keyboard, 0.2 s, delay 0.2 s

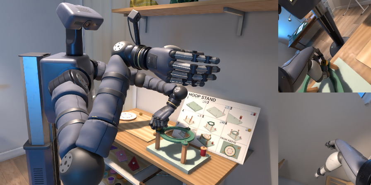R 152 46 480, 100 0 -3, -3 7 -100, 96, tips 15 -12 123, 21 106 124, 4 106 125, -13 107 122, -28 104 102. L 120 469 996, 0 100 0, 90 -1 44, 11, tips 17 -28 107, 18 -65 108, 6 -44 63, -10 -42 56, -22 -41 51. Base. Camera 600, 1 26 96, 100 -4 0

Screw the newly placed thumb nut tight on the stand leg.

L> d1 q24 z9 thumb -1 1 -1 index -1 -2 0 middle 0 0 6 ring 0 1 4 little 0 1 4
